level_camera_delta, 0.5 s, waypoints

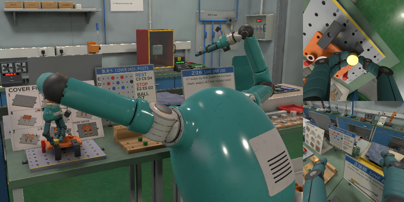R 264 144 1712, -77 42 49, 49 -11 86, 126, tips 0 -75 146, 12 74 147, -12 74 147. L -396 453 1276, 1 100 2, -39 2 -92, 21, tips 0 19 145, 12 -18 146, -12 -20 146. Base. Camera 547, 0 23 97, 100 1 0

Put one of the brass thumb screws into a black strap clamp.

R500500500 L498500504500636500485t500488495i500509497m500512496 B500500500
